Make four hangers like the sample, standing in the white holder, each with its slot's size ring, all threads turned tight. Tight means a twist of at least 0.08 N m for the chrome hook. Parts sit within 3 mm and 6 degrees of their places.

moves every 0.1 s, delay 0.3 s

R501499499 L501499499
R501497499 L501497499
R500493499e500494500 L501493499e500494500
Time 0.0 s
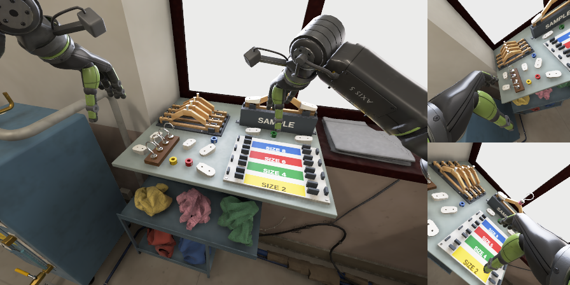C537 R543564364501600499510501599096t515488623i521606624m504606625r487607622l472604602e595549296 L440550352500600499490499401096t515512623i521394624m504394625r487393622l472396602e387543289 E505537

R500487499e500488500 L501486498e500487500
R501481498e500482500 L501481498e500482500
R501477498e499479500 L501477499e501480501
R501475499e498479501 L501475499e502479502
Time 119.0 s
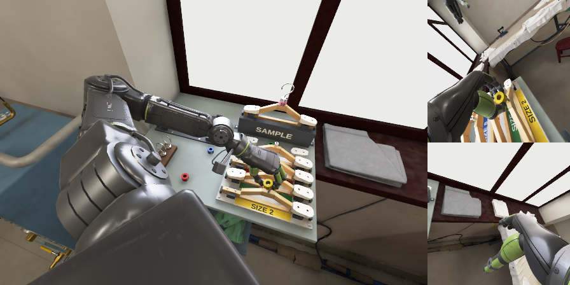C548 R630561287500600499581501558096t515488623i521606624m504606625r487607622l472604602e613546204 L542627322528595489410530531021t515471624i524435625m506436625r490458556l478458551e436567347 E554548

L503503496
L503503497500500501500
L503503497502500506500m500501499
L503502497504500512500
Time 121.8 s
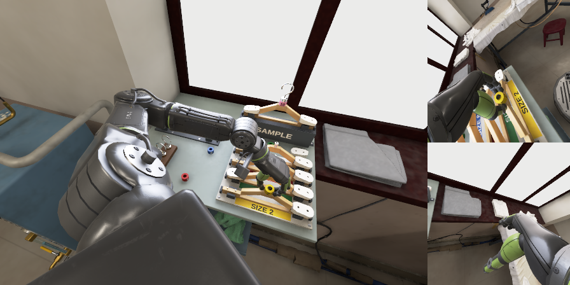C548 R630561287500600499581501558096t515488623i521606624m504606625r487607622l472604602e613545204 L544634321500600496405502532033t514477624i524430625m506430625r490458557l478458552e449577349 E554548

L520464516501478500500r500500504l500500503
L529473527500466500500i500501500l500500502
L534484537500456500500r500500502e535512504
L533494542501451501500l501500501e541515502
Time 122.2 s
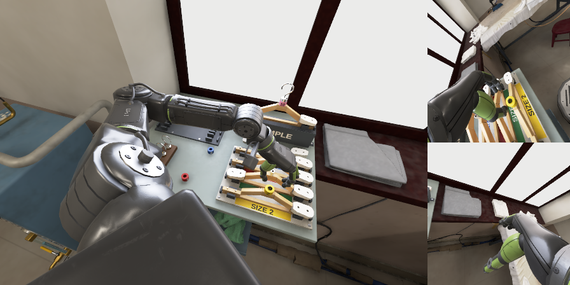C548 R630561287500600499581501558096t515488623i521606624m504606625r487607622l472604602e613545204 L549620325501600497401501515042t515481624i523424625m506425625r490460564l478460556e452575351 E554548

L528502544501450501500l501500501
L522509545501450500500
L517514547501449500500l500501501
L511519549501449501500
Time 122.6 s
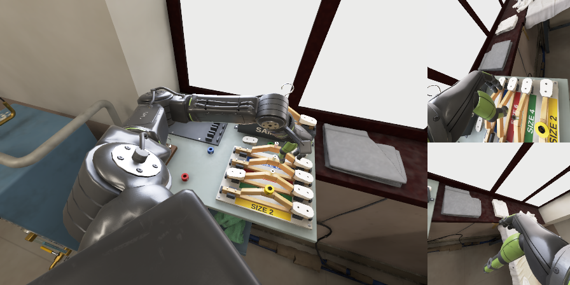C548 R630561287500600499581501558096t515488623i521606624m504606625r487607622l472604602e613546204 L563617343501600497415499447041t515481624i523425625m506425625r490460566l479460558e468582351 E554548

L506524550501451501500
L500530551501452501500e539509488
L496535550501454501500e539506487
L492539545501460501500e538505486
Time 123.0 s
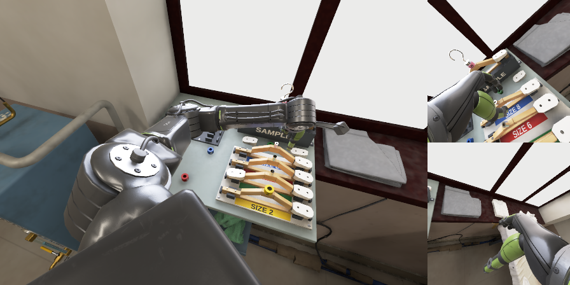C548 R630561287500600499581501558096t515488623i521606624m504606625r487607622l472604602e613546204 L569625365502600498475499403041t515481624i523425625m506425625r490460566l478461559e485589347 E554548

L490540536500467501500
L491537525501477501500
L493533515501486501500
L496525507501493500500
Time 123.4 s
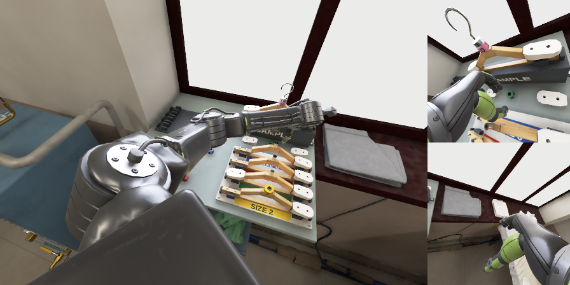C548 R630561287500600499581501558096t515488623i521606624m504606625r487607622l472604602e613545203 L566642385501600498536498407041t515481624i523425625m506425625r490460566l478461559e500591341 E554548

L498516502
L498508500
L498502499500500500500
hold
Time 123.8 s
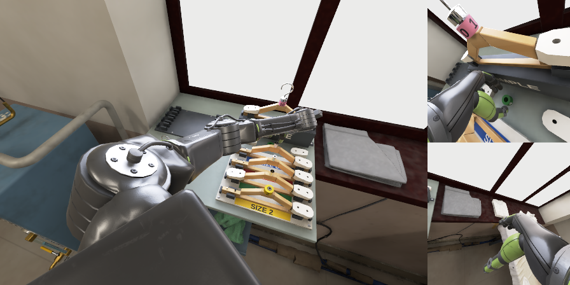C548 R630561287500600499581501558096t515488623i521606624m504606625r487607622l472604602e613545204 L565653390500600499548499412041t515481624i523425625m506425625r490460566l478461559e507592337 E554548

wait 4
L499497499
hold
hold
hold
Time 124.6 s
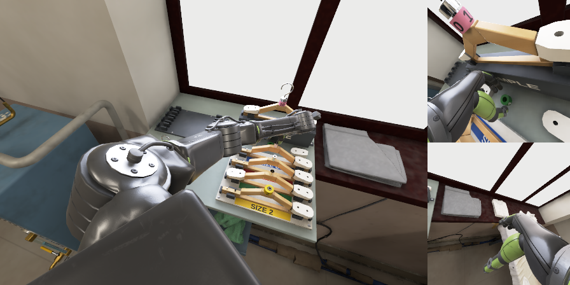C548 R630561287500600499581501558096t515488623i521606624m504606625r487607622l472604602e613545204 L565654390500600499548499412041t515481624i523425625m506425625r490460566l478461559e507592336 E554548

L499506498
L499514498
L499515499
L499510499
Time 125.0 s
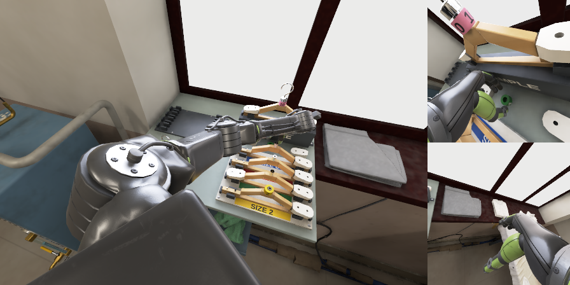C548 R630561287500600499581501558096t515488623i521606624m504606625r487607622l472604602e613545204 L565655390501600499548499412041t515481624i523425625m506425625r490460566l478461559e507593336 E554548

L499504499
L499500499
hold
hold
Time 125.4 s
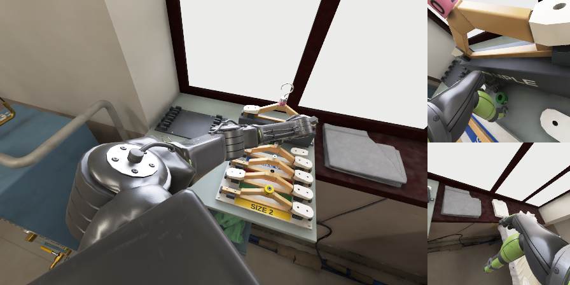C548 R630561287500600499581501558096t515488623i521606624m504606625r487607622l472604602e613545204 L565660390500600499548499412041t515481624i523425625m506425625r490460566l478461559e509594334 E554548

L499499499t500495500i500505500m500505500
L499500499t500489500i500511500m500511500
Lt500489500i500511500m500511500
Lt500497500i500502500m500501500
Lt501483495i499508497m500507497r500500498l501499499
Lt503468487i498516495m499514494r500500497l501500497
